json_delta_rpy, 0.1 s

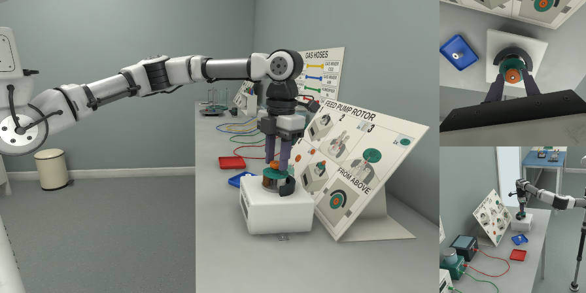R 579 -452 153, 0 1 -100, -53 -85 -1, 39. Camera 4 -609 382, 83 46 -31, 48 -88 1

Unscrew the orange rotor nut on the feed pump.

{"arm": {"position": {"x": 0.5, "y": -0.1, "z": -0.2}, "rotation": {"roll": 0.3, "pitch": 0.3, "yaw": -11.7}}}
